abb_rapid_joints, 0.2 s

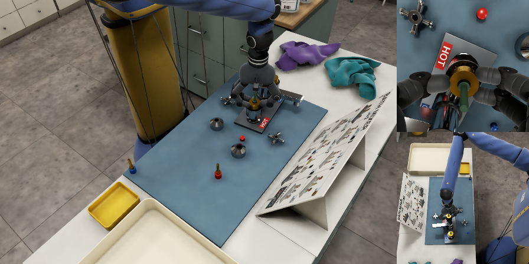R joints 99 20 -121 112 -61 -3 -38, 644 -31 91, 0 0 -100, -80 -60 0, 29, tips 0 -27 159, 15 25 159, -15 24 159. Torso joints 851. Camera 1189 -670 885, -54 39 -74, 64 76 -7
MoveAbsJ [98.7,20.4,-120.9,112.0,-61.4,-2.8,-38.0], vmax, fine, tool0;
g_MoveTo 28.6;
Set_thumb [0.0,-26.5,158.5];
Set_index [15.2,24.7,159.2];
Set_middle [-15.2,24.5,159.4];
Set_torso [851.4];

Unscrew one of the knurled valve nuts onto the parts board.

MoveAbsJ [99.9,19.8,-122.7,112.2,-59.5,-2.2,-59.8], vmax, fine, tool0;
g_MoveTo 13.8;
Set_thumb [0.0,-19.7,155.5];
Set_index [15.2,19.9,157.3];
Set_middle [-15.2,20.0,157.9];
